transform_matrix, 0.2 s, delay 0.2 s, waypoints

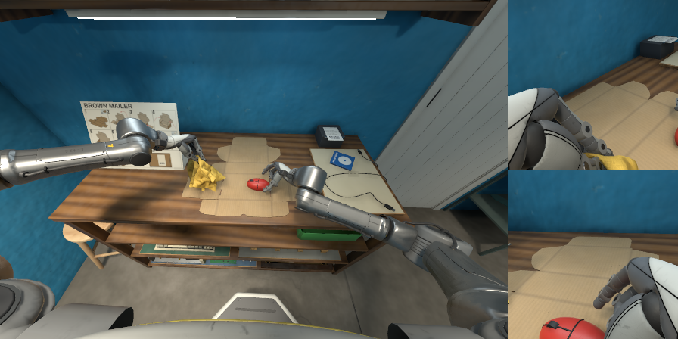R 588 -18 865, -1 64 -77, 100 2 0, 50, tips 11 6 134, 16 97 135, 7 47 80, -11 43 71. L 604 240 961, -9 -40 -91, -93 36 -7, 0, tips 18 -47 134, 30 -55 136, 6 -52 136, -11 -49 130. Base. Head 3 47. Camera 134 4 1429, 67 3 -74, 5 -100 0
right matrix: -0.019 1.000 -0.011 0.588 0.770 0.022 0.638 -0.018 0.638 0.003 -0.770 0.865; gripper: 0.050; thumb: 0.011 0.006 0.134; index: 0.016 0.097 0.135; middle: 0.007 0.047 0.080; ring: -0.011 0.043 0.071
left matrix: -0.359 -0.929 -0.085 0.604 -0.840 0.362 -0.403 0.240 0.406 -0.073 -0.911 0.961; gripper: 0.000; thumb: 0.018 -0.047 0.134; index: 0.030 -0.055 0.136; middle: 0.006 -0.052 0.136; ring: -0.011 -0.049 0.130
base: 0.000 0.000 0.000
head: 0.046 0.827

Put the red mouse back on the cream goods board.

right matrix: -0.207 0.975 -0.076 0.589 0.828 0.216 0.517 -0.013 0.521 0.044 -0.853 0.888; thumb: 0.011 0.006 0.133
left matrix: -0.358 -0.929 -0.089 0.604 -0.839 0.362 -0.405 0.240 0.409 -0.071 -0.910 0.961; thumb: 0.020 -0.064 0.127; index: 0.022 -0.040 0.130; middle: 0.006 -0.045 0.132
base: 0.000 0.000 -0.001
